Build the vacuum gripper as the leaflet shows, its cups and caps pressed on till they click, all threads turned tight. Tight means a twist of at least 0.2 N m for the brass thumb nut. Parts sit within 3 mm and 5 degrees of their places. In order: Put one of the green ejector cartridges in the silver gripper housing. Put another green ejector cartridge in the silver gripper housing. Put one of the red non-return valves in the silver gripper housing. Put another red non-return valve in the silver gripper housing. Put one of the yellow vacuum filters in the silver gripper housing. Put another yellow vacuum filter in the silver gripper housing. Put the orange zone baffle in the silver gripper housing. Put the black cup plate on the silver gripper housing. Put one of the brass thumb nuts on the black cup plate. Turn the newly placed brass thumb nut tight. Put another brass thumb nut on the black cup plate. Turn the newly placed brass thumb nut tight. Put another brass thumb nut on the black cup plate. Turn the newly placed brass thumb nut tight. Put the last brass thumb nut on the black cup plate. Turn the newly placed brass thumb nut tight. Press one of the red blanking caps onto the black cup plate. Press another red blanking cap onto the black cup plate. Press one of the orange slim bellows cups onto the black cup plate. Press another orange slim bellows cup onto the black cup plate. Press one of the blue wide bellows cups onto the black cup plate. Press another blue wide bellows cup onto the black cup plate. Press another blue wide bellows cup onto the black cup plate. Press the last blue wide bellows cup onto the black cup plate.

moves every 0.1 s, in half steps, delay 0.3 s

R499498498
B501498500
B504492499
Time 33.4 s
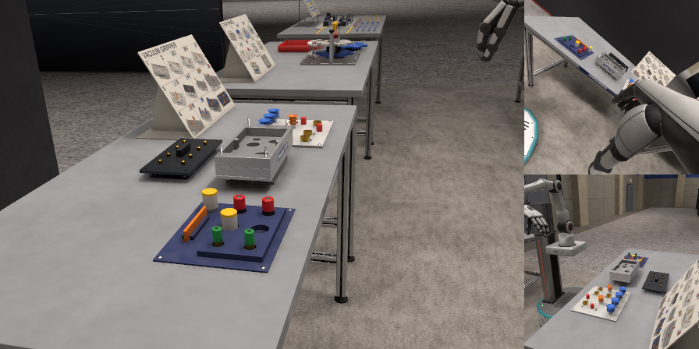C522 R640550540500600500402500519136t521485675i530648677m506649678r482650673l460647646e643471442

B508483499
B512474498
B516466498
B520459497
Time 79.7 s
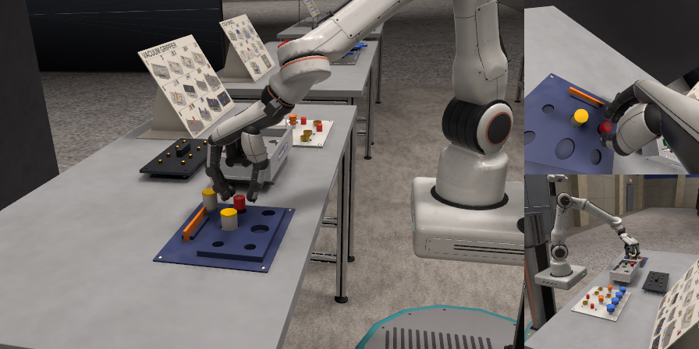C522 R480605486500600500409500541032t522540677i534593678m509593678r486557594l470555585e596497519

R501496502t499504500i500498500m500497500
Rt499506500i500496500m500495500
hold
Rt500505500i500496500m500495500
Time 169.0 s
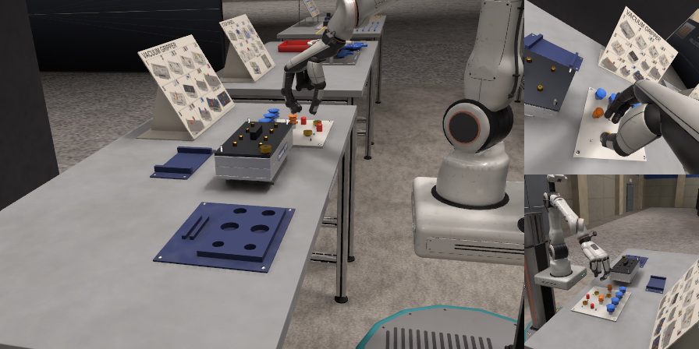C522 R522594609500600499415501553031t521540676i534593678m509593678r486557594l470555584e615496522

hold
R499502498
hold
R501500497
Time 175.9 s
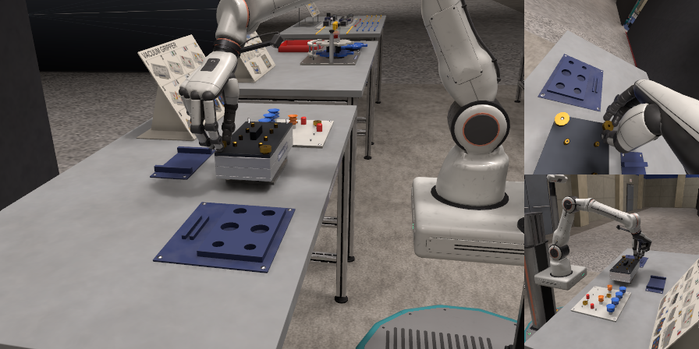C522 R468590527503600499443501418017t521546677i534585678m509584678r485561580l469559572e578503534

Rt500501500i500499500m500499500
Rt500499500i500501500m500501500
Rt500498500i500502500m500502500
Rt500498500i500502500m500502500
Rt500497500i500503500m500503500
Rt500497500i500505500m500506500r500498503l500499502
R502498499r500499505l501497508
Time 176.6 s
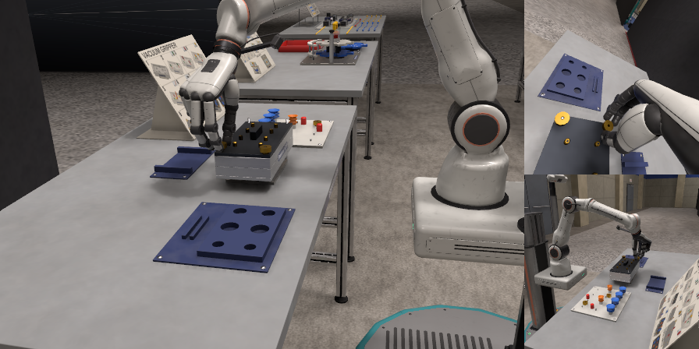C522 R468590527503600499443501418021t521544677i534587678m509585678r485561580l469559572e578503534

Ri500502500m500504500r501496507l500499506
Rr500498508l501499503
R501498497501500502500t500498500i500502500m500503500r500500505l501498504
R496500491502500506500r500500506l502498504
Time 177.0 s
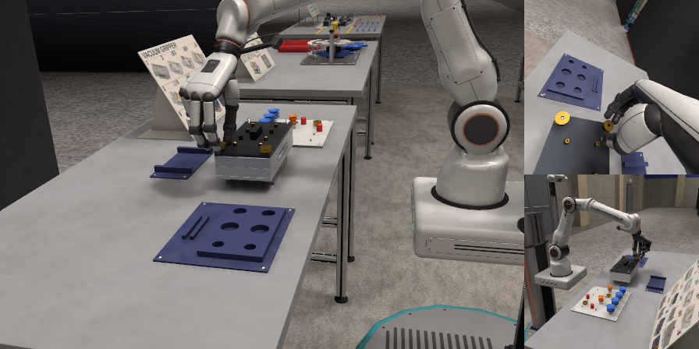C522 R468590527503600499443501418030t521541677i534592678m509591678r485559584l469557577e578503534

R499500479t500496500i500504500m500504500r500500503l501499505
R508498463t500496500i500503500m500504500r500500503
R506498453i500503499r500500501l500500502
R490498450t503501499i500504500m500504500r500500501
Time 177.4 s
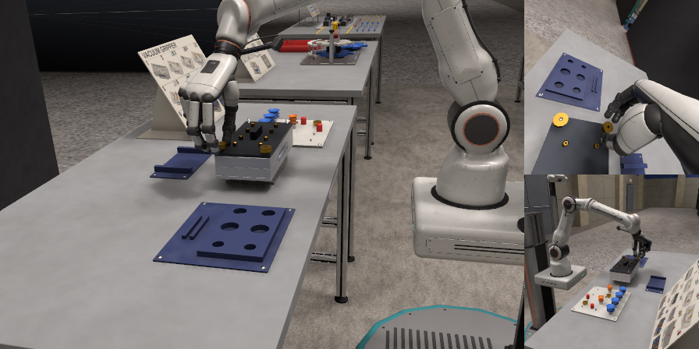C522 R467591525501600500443500418034t521538677i534594678m509594678r486557592l470555582e579502534

R471498462i500504500m500504500
R456498480t499506498i500505500m500504500
R455498504t495502498i500505500m500504500
R463498527t491500499i500504500m500504500
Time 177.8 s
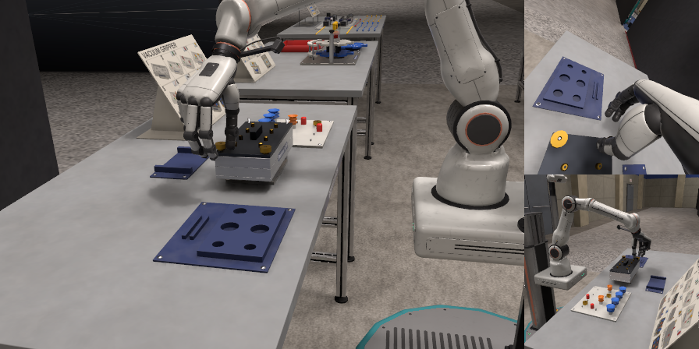C522 R466590516501600500443501418050t525527678i534598678m509599678r486557594l470555584e580502532

R483498540t490494500i500504500m500505500
R507500540t492489501i500504500m500504500
R525500531t495486501i500504500m500504500
R539498513t500484501i500504500m500503500
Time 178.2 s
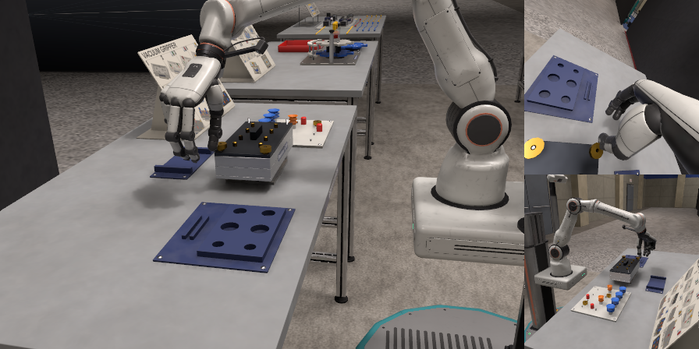C522 R458590517501600500443501418047t523536675i534604678m509604678r486557594l470555584e573505532

R541498491t503488501m500503500
R531498469t505491500i500504500m500504500
R512498457t505494500i500504500m500505500
R489498455i500505500
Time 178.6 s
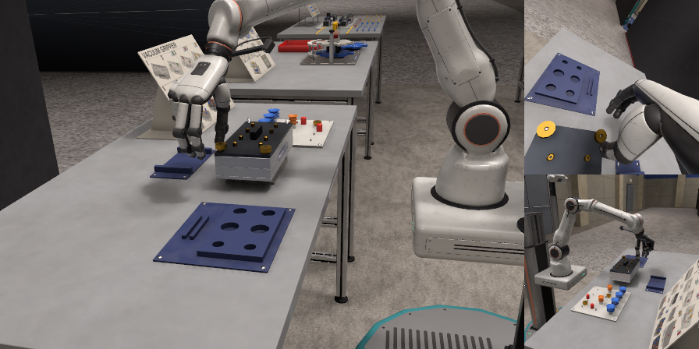C522 R462591522500600500443500418064t515523676i534608678m509608678r486557594l470555584e575504533

R472498466t503501500m500503500
R460498483t500507501
R457498505501498502500t496511501
R466498530t491511500
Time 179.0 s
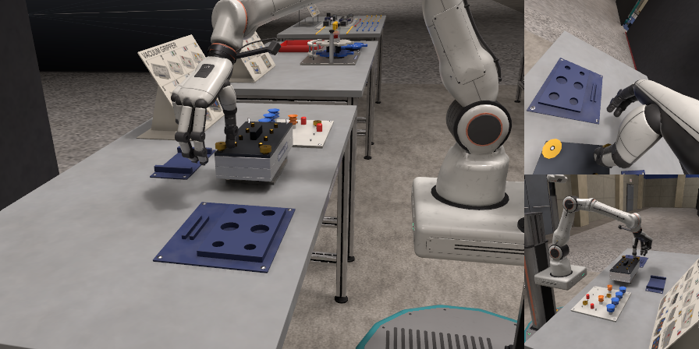C522 R464591513501600500443501418086t524506676i534614678m509614678r486557594l470555584e578502531

R480498544t485515500
R497498550t479515500
R514500544t471513500
R526500531t470506500
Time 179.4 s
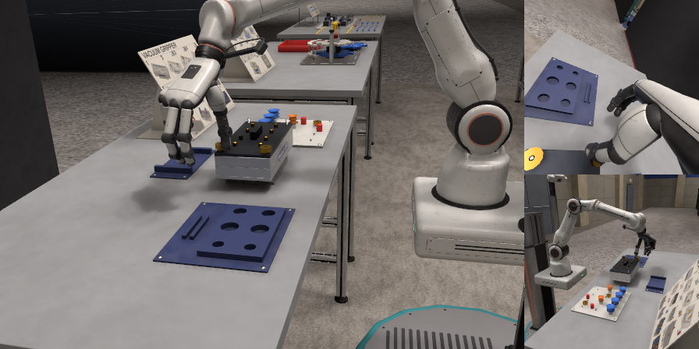C522 R459591513502600500442501419086t541507676i534615678m509615678r486557594l470555584e572505531

R530500512t468498500
R523502493t468492499
R507500478t469488499
R488498473t473486498
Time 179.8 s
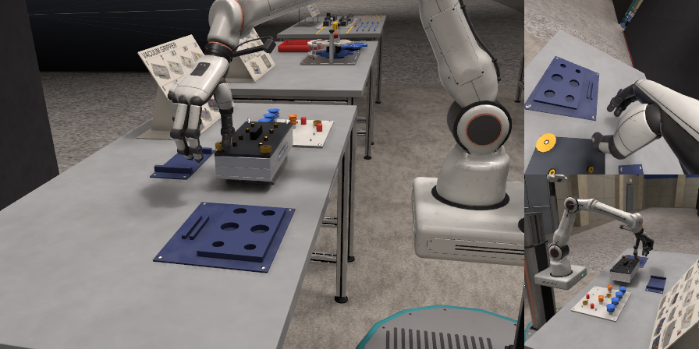C522 R463590518501600499441500419061t536532675i534615678m509615678r486557594l470555584e576503532

R469500480t477489497
R456498495t480493497
R451498516t480499497
R457496540t477505497
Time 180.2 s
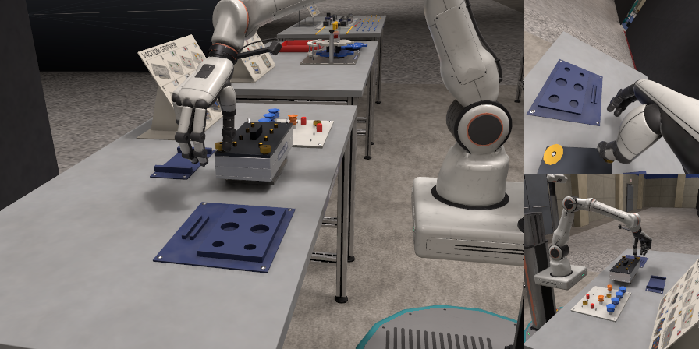C522 R465591512501600500442501419076t519518677i534615678m509615678r486557594l470555584e579502531

R472498555t472506497
R501502555t483495498
R526500535t512500502
R542496514t519501503
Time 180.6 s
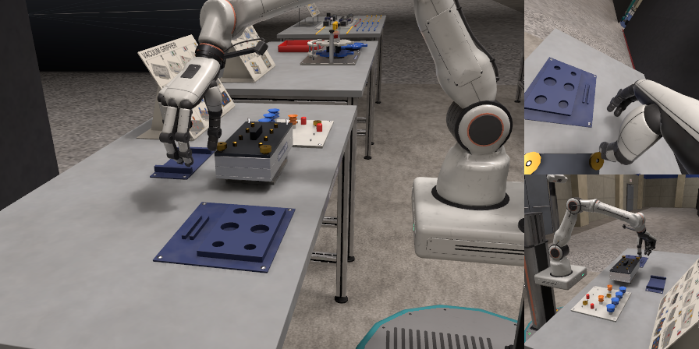C522 R458590512501600500440501420072t515522676i534615678m509615678r486557594l470555584e573505531

R542496493t519501502
R533498473
R518498461t508503501
R495498457t508507501
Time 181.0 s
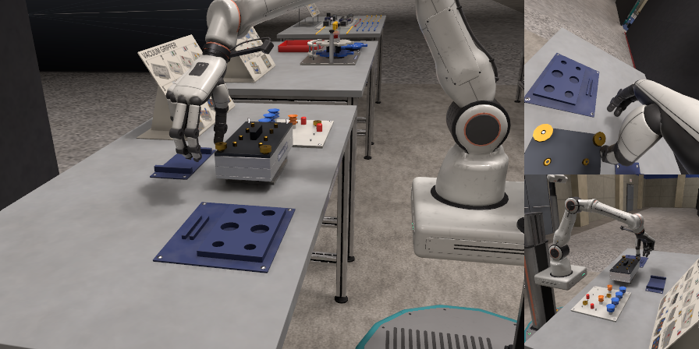C522 R462591520500600500443500418077t514516676i534615678m509615678r486557594l470555584e575504533

R474498465t505510501
R460498483t500512500
R458498507t496510499
R468498529t492505499
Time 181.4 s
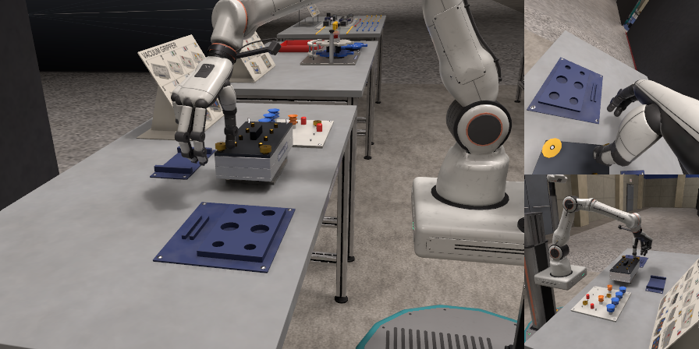C522 R464591513500600500443501418083t526511677i534615678m509615678r486557594l470555584e579502531

R486498542t492500500
R510500543t495497500
R528500534t496492500
R542498516t499492500
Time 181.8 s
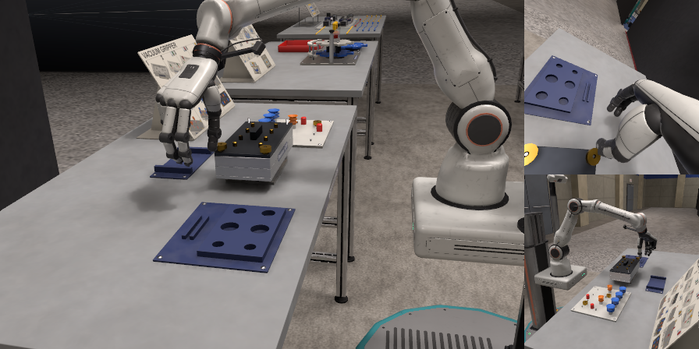C522 R457590515501600500443501418067t524526676i534615678m509615678r486557594l470555584e572506531

R539498501t503491501
R524498495t507493501
Rt508497501
Rt506500500
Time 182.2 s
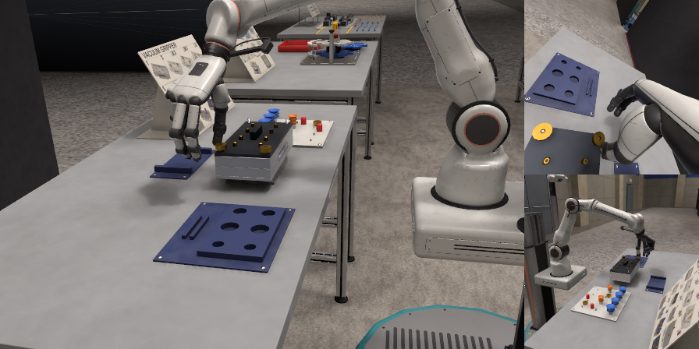C522 R462591521500600500444500417074t514519676i534615678m509615678r486557594l470555584e575504533

Rt504502500
Rt503503500
R504498499t502504500
R510498486
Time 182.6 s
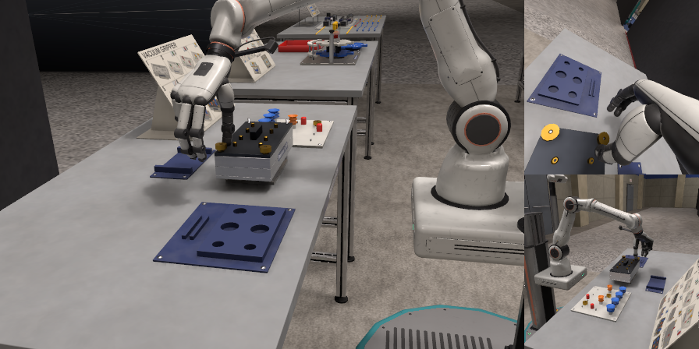C522 R464591520500600500444500417080t522514677i534615678m509615678r486557594l470555584e577503533

R514498469t500505500
R504496458t500506500
R487496460t499508500
R469498475t498509500
R459498494t495509500
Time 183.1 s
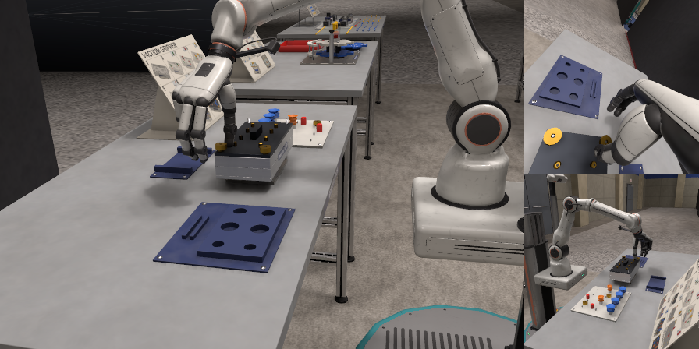C522 R465591517500600500444501417081t523512677i534615678m509615678r486557594l470555584e578502532

R462498518t493506500
R473498536t492501500
R496498542t497498500
R517498539499500503500t498494500
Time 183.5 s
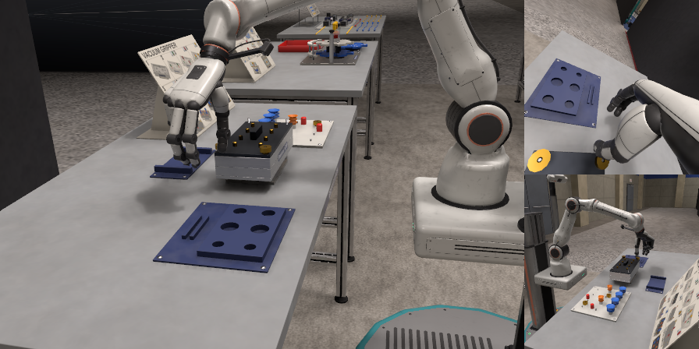C522 R460591511501600501443501418072t527522677i534615678m509615678r486557594l470555584e574504531

R533496526t501494500
R542498510t503492500
R541500489t506492500
R533500468t508495500
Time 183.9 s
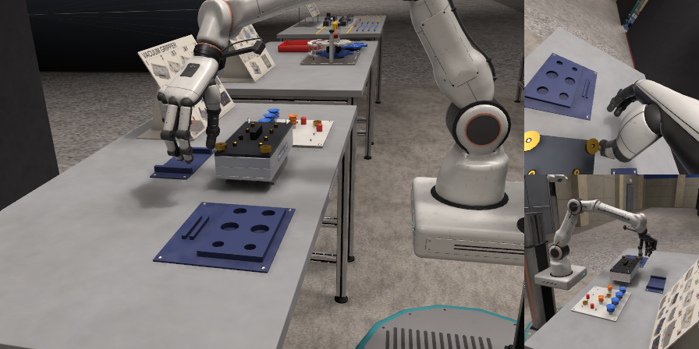C522 R457590519500600500444500417069t518525676i534615678m509615678r486557594l470555584e572506533

R512498459t508500500
R492498456t506504500
R474498469t503508500
R462496484t499510500
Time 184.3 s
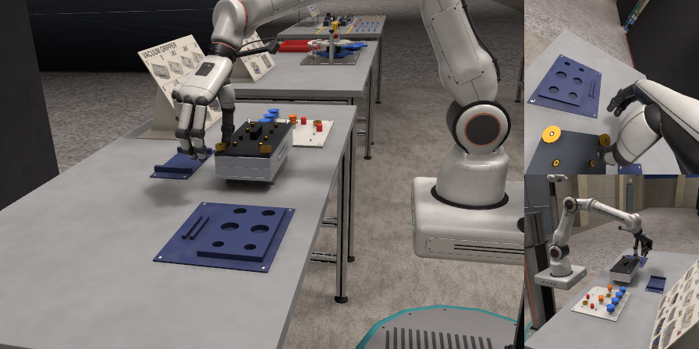C522 R465591518499600500444500417082t519511676i534615678m509615678r486557594l470555584e579502532

R460498508t495510500
R467498527t491508500
R486498542t489502501
R508500544t491497501
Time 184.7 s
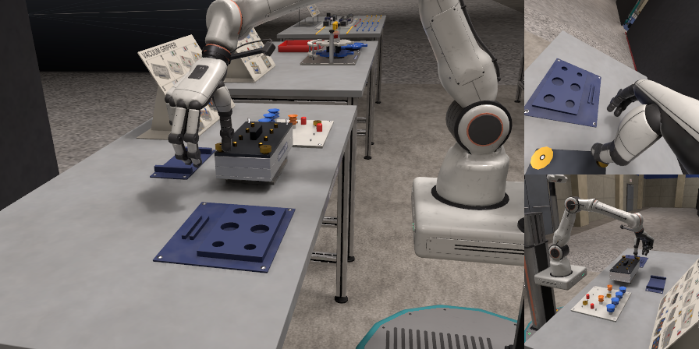C522 R461591512501600500443500418080t532514676i534615678m509615678r486557594l470555584e575504531

R528500534t492491501
R541498519t496489500
R544498497t501489500
R538498475t505492500
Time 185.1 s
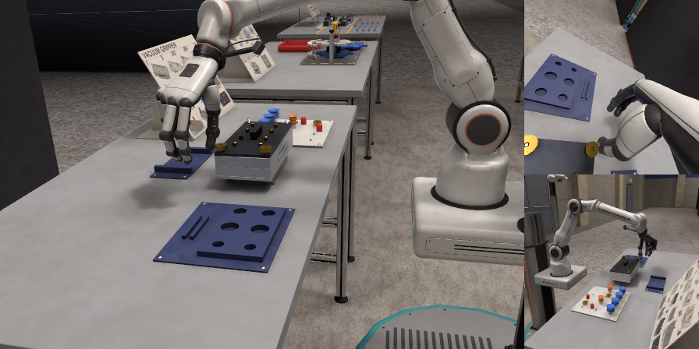C522 R456590517500600500443500418065t523529676i534615678m509615678r486557594l470555584e571506533

R519498461t508496501
R503498456t508500501i500498500m500498500
R498490467499498498500t505502500i500492500m500492500
R504480482500496500500t501502500i500488500m500488500
